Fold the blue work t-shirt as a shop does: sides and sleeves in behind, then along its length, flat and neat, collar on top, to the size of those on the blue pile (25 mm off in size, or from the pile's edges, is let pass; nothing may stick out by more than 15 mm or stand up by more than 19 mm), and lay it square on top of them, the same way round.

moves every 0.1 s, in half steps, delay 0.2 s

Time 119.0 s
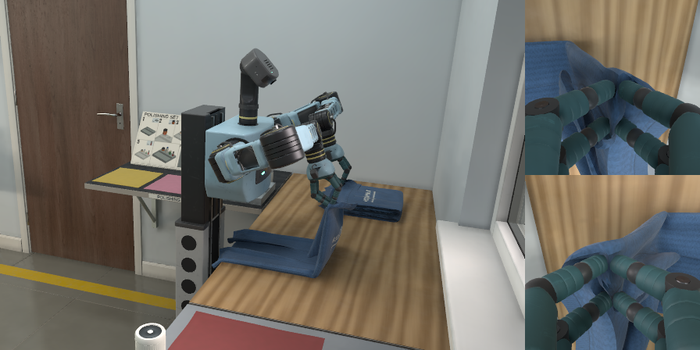C518 R556635612536593490411537525000t519490629i519506628m481507629r481493629e513578545 L570635663537593490589462475000t518511629i519495628m481492629r481507629e565582743

B474500500
B460500500
B454500499
B459500499
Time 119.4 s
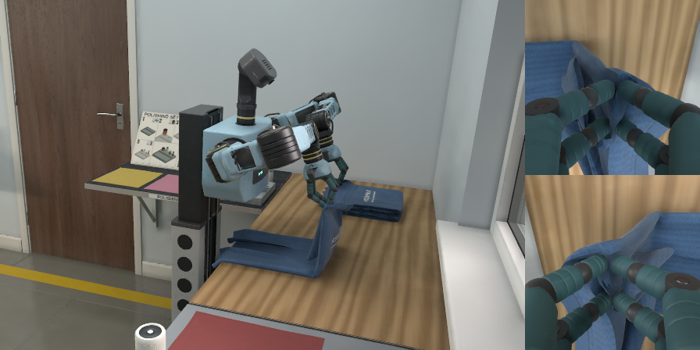C518 R551636613535593490410537525000t519490629i519506628m481507629r481493629e509578546 L565636664536593490589463475000t518511629i519495628m481492629r481507629e560582744

B472500500
hold
hold
hold
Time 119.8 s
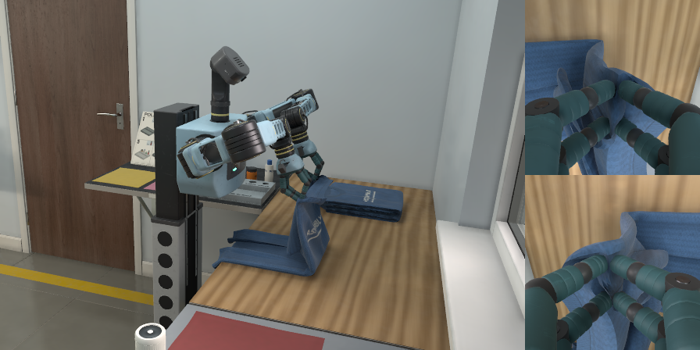C518 R532634618537592489411538525000t519490629i519506628m481507629r481493629e492578551 L547634669537592490589461475000t518511629i519495628m481492629r481507629e544582749

hold
hold
hold
hold
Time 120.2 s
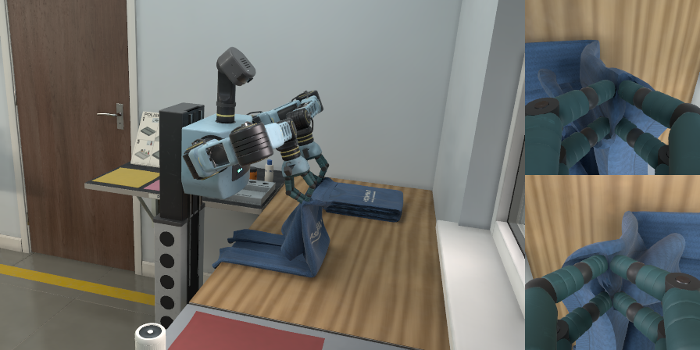C518 R536636617536593490411537525000t519490629i519506628m481507629r481493629e493578551 L551636668536593490589463475000t518511629i519495628m481492629r481507629e544582749

hold
hold
hold
hold
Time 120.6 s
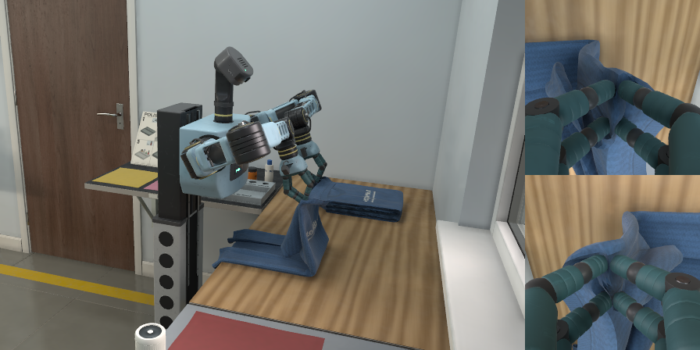C518 R535635618536593490411537525000t519490629i519506628m481507629r481493629e493578551 L550635669536593490589462475000t518511629i519495628m481492629r481507629e544582749

hold
hold
hold
hold
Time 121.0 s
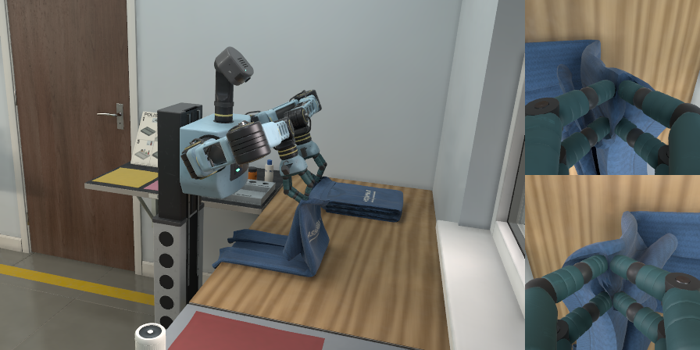C518 R535635618536593490411537525000t519490629i519506628m481507629r481493629e492578551 L549635669537593490589462475000t518511629i519495628m481492629r481507629e544582749

hold
hold
hold
hold
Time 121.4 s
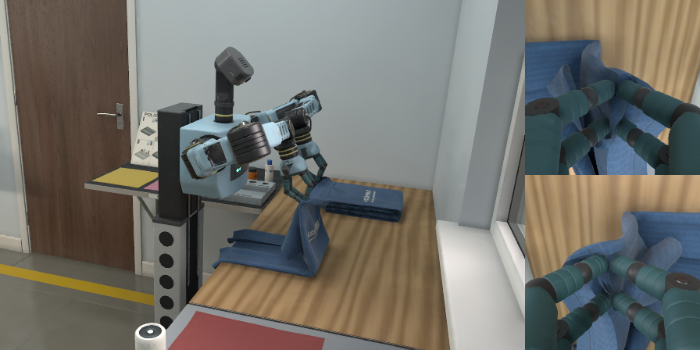C518 R535635618536593490411537525000t519490629i519506628m481507629r481493629e493578551 L550635669536593490589462475000t518511629i519495628m481492629r481507629e544582749

hold
hold
hold
hold
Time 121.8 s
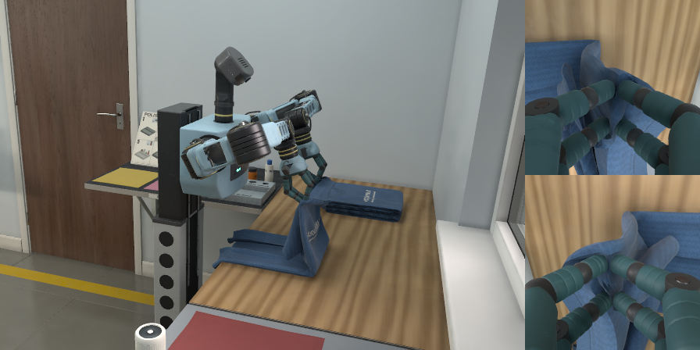C518 R535635618536593490411537525000t519490629i519506628m481507629r481493629e492578551 L550635669536593490589462475000t518511629i519495628m481492629r481507629e544582749

hold
hold
hold
hold
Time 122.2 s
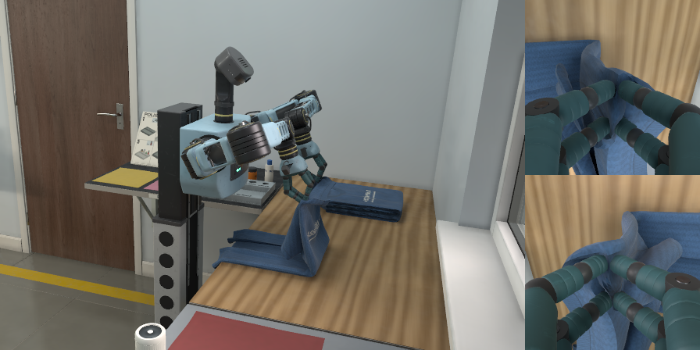C518 R535635618536593490411537525000t519490629i519506628m481507629r481493629e492578551 L550635669537593490589462475000t518511629i519495628m481492629r481507629e544582749

hold
hold
hold
hold
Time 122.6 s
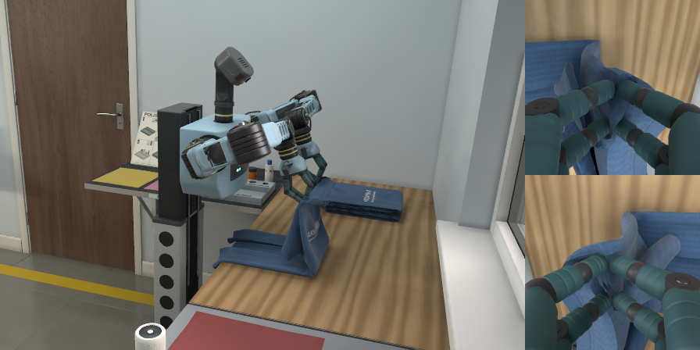C518 R535635618536593490411537525000t519490629i519506628m481507629r481493629e492578551 L550635669536593490589462475000t518511629i519495628m481492629r481507629e544582749

hold
hold
hold
hold
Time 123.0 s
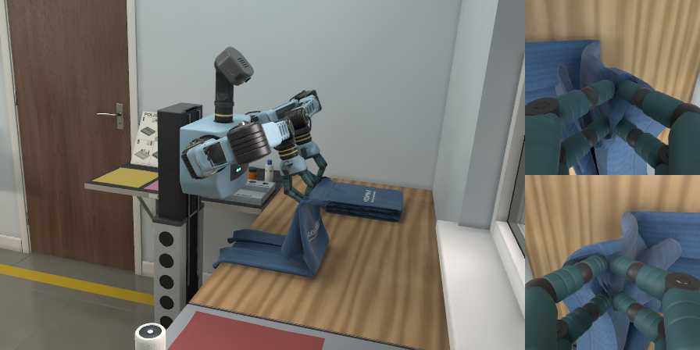C518 R535635618536593490411537525000t519490629i519506628m481507629r481493629e492578551 L550635669536593490589462475000t518511629i519495628m481492629r481507629e544582749

hold
hold
hold
hold
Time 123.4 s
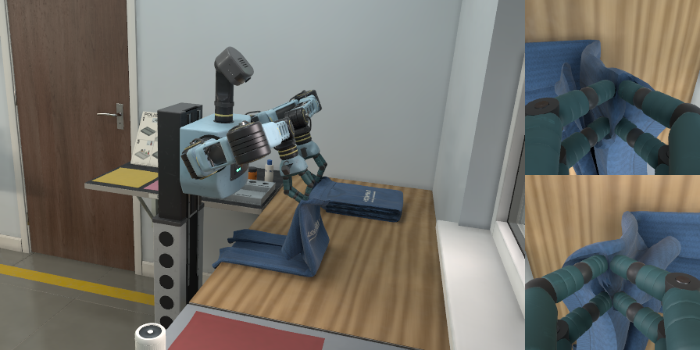C518 R535635618536593490411537525000t519490629i519506628m481507629r481493629e492578551 L550635669537593490589462475000t518511629i519495628m481492629r481507629e544582749

hold
hold
hold
hold
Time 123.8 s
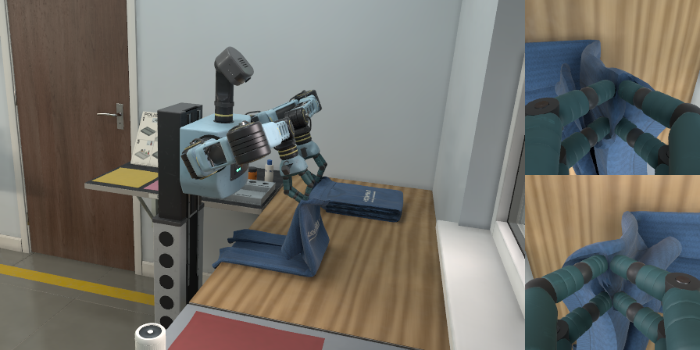C518 R535635618536593490411537525000t519490629i519506628m481507629r481493629e492578551 L550635669537593490589462475000t518511629i519495628m481492629r481507629e544582749

hold
hold
hold
hold
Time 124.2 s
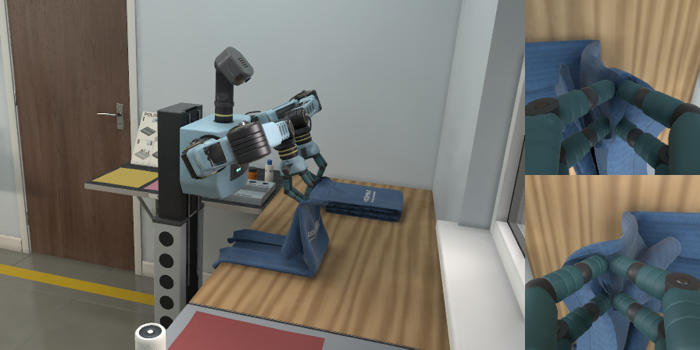C518 R535635618536593490411537525000t519490629i519506628m481507629r481493629e492578551 L550635669536593490589462475000t518511629i519495628m481492629r481507629e544582749

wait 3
R500500500 L500500500 B499500500
R502500499 L502500499 B498500500
R504498498 L504498498 B497500500
R505498497 L505498497 B497500500
R507498496 L507498496 B496500500
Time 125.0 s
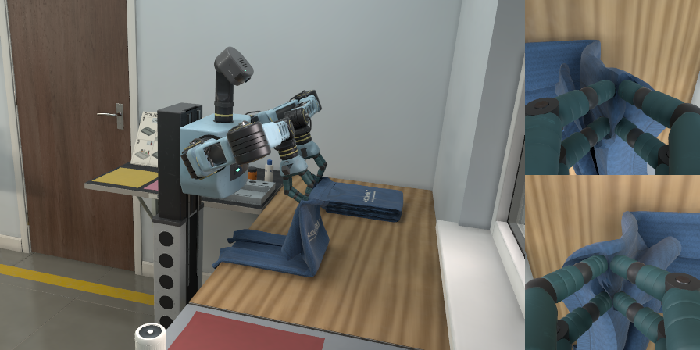C518 R535635618536593490411537525000t519490629i519506628m481507629r481493629e492578551 L550635669536593490589462475000t518511629i519495628m481492629r481507629e544582749

R510500497 L510500497 B495500500
R512500496 L512500496 B493500500
R513498495 L513498495 B493501500
R515498495 L515498495 B492501500
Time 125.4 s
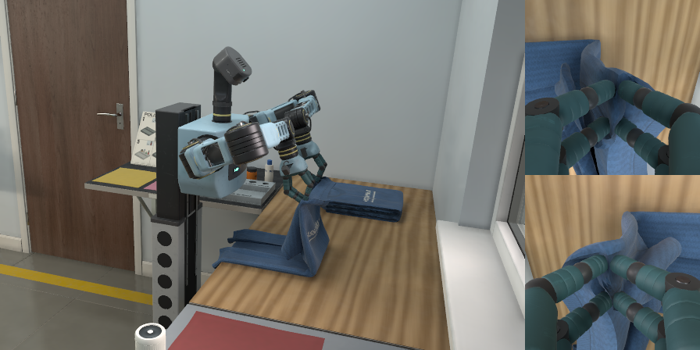C518 R535635618536593490411537525000t519490629i519506628m481507629r481493629e491578551 L549635668536593490589462475000t518511629i519495628m481492629r481507629e542582749

R518498495 L518498495 B491500500
R520500495 L520500495 B490500500
R521500492 L521498492 B490500500
R522500491 L523498493 B489500500
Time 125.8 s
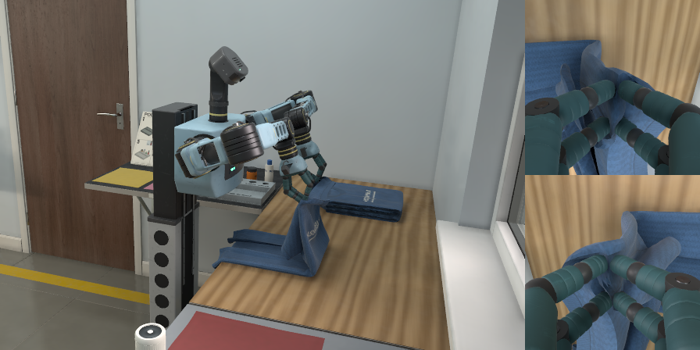C518 R535635618536593490411537525000t519490629i519506628m481507629r481493629e488579552 L549635669536593490589462475000t518511629i519495628m481492629r481507629e540583750

R525498492 L525498492 B489500500
R527498491 L527500491 B488501500
R528498493 L527500491 B487501500
R529500492 L529500492 B486501500
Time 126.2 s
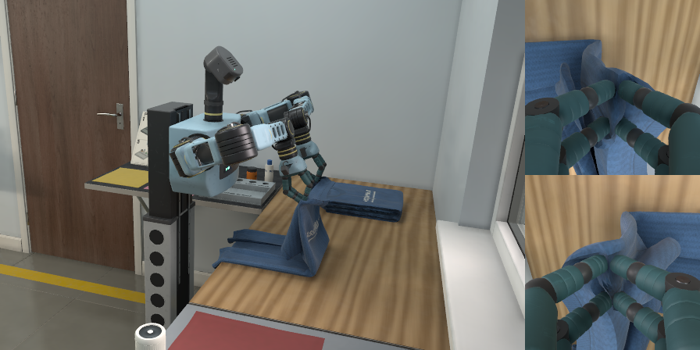C518 R534635618536593490411537525000t519490629i519506628m481507629r481493629e484580554 L549635669536593490589462475000t518511629i519495628m481492629r481507629e536583750

R529498492 L529498492 B486500500
R530498489 L533498490 B485500500
R534498487 L535498489 B485500500
R534498487 L535498489 B484501500
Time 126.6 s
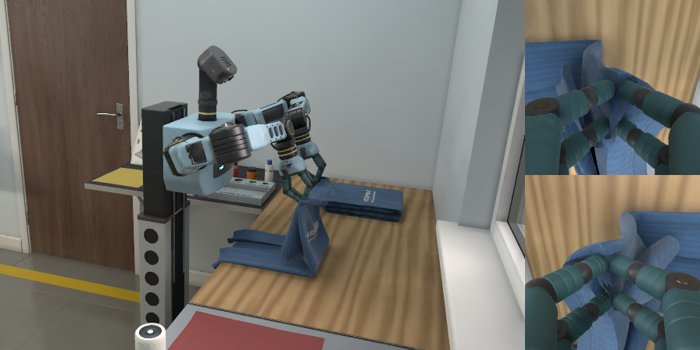C518 R534635618536593490411537525000t519490629i519506628m481507629r481493629e480581556 L549635669536593490589462475000t518511629i519495628m481492629r481507629e532584751

R537498488 L535498489e505498488 B484501500
R538498490 L536498491e504496487 B484501500
R538500490 L537498488 B484500500
R537500488 L538498487 B483500500
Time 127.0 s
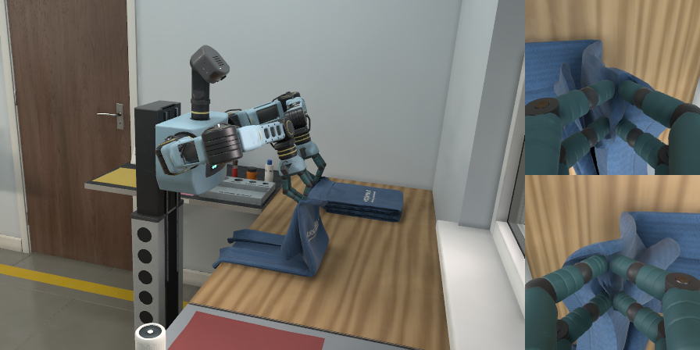C518 R534635618536593490411537525000t519490629i519506628m481507629r481493629e475582558 L549635669536593490589463475000t518511629i519495628m481492629r481507629e526584751

R538500486 L538498487 B482501500
R538498486e508498507 L538498487 B482501500
R539498489 L538498490 B482501501
R539498489 L539500489 B483500501
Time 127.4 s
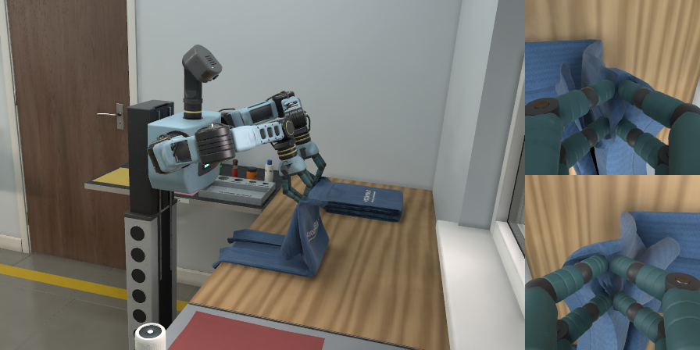C518 R534635618536593490411537525000t519490629i519506628m481507629r481493629e470582562 L549635669536593490589463475000t518511629i519495628m481492629r481507629e520584750

R541498488 L541500488 B483500500
R540498486 L540500486 B482500500
R540500486 L540498486 B482501500
R537498488 L539496489 B482501500
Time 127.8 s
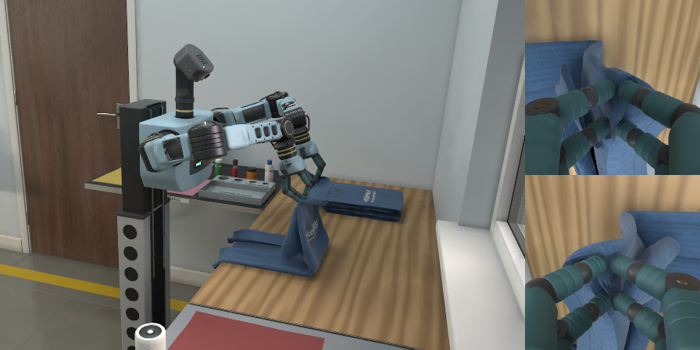C518 R534635618536593490411537525000t519490629i519506628m481507629r481493629e465582566 L548635669536593490589463475000t518511629i519495628m481492629r481507629e515585750

R539498489 L539498489 B483501500
R539498489 L539498489 B483501500
R538498487 L538498487 B483501500
R538498487 L538498487 B483500500
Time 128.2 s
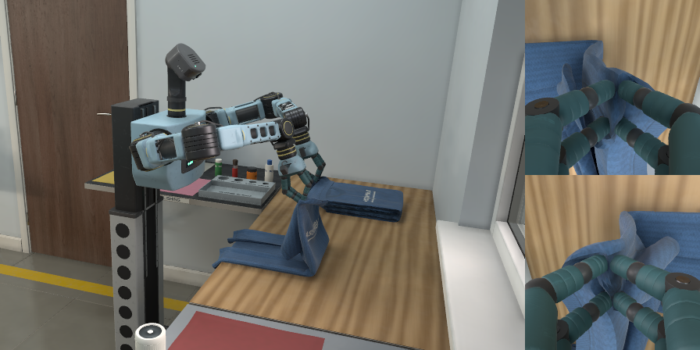C518 R534635618536593490411537525000t519490629i519506628m481507629r481493629e460583570 L548635669536593490589463475000t518511629i519495628m481492629r481507629e509586749

R537498488 L537498488 B483500500
R537498488 L535498489e505498475 B484500500
R535498489 L535498489 B484501500
R535500489 L535498489 B485501500
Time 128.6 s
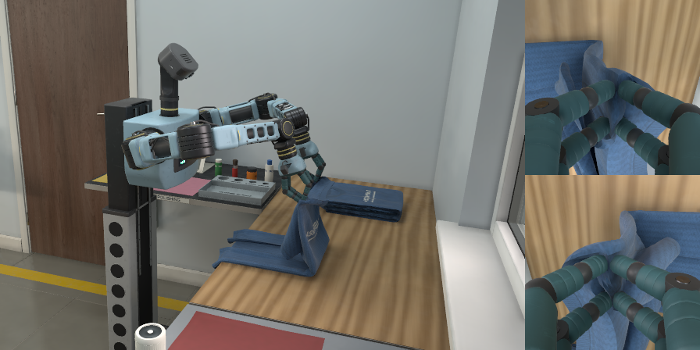C518 R534635618536593490410537525000t519490629i519506628m481507629r481493629e456584574 L548635669536593490589463475000t518511629i519495628m481492629r481507629e503587747

R533500490 L533500490 B485501500
R531498491 L531500491 B486500500
R530498489 L529498492 B486500500
R529498490 L529498490 B487500500
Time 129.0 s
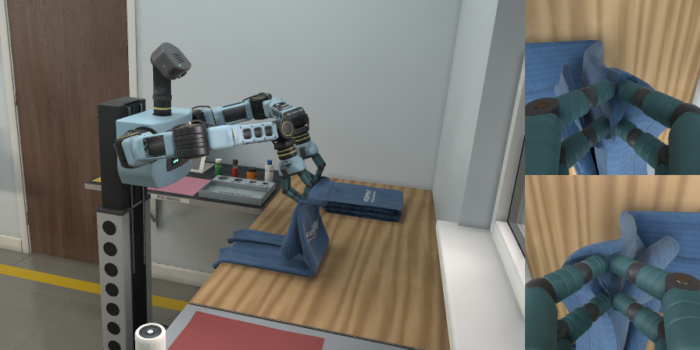C518 R534635618536593490410537525000t519490629i519506628m481507629r481493629e452585579 L548635669536593490589462475000t518511629i519495628m481492629r481507629e498587745

R527498491 L527498491 B487501500
R526498494 L526498494 B488501500
R524498495 L524498495 B489500500
R523498493 L524498495 B490500500
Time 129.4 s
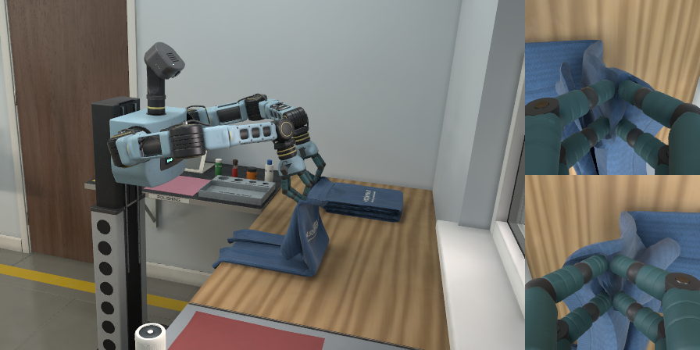C518 R534635618536593490411537525000t519490629i519506628m481507629r481493629e449586583 L548635669536593490589462475000t518511629i519495628m481492629r481507629e493587743

R521498492 L521500492 B490500500
R519498493 L519498493 B491500500
R515498495 L515498495 B492500500
R515498495 L515498495 B493501500
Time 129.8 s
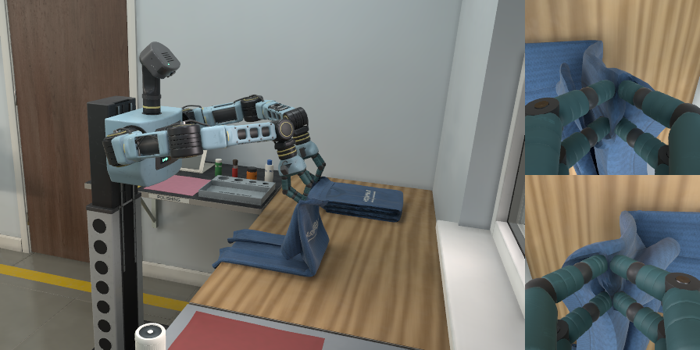C518 R534635618536593490411537525000t519490629i519506628m481507629r481493629e447587587 L548635669536593490589462475000t518511629i519495628m481492629r481507629e489588741

R513500495 L513500495 B494501500
R512500496 L512500496 B495500500
R510498497 L510498497 B495500500
R507498496 L507498496 B496500500
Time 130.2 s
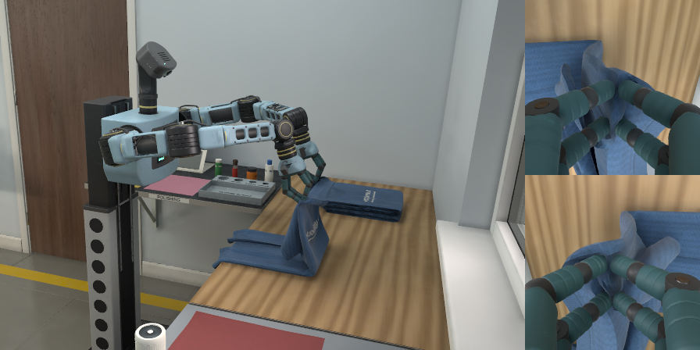C518 R534635618536593490411537525000t519490629i519506628m481507629r481493629e445588591 L548635669536593490589462475000t518511629i519495628m481492629r481507629e486589739

R504498498 B497500500
R502498499 L503498501
B499500500
hold
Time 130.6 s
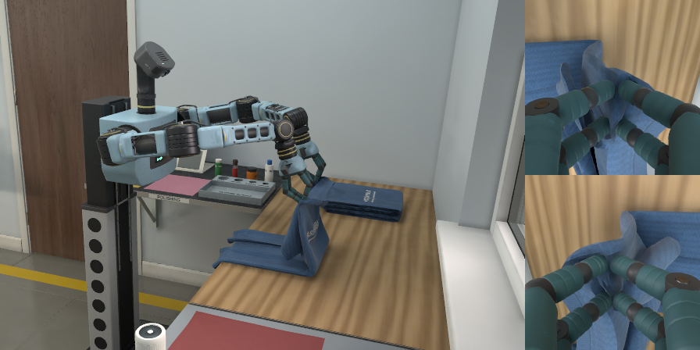C518 R534635618536593490411537525000t519490629i519506628m481507629r481493629e444588592 L549635669537593490589462475000t518511629i519495628m481492629r481507629e485589738

hold
hold
hold
hold
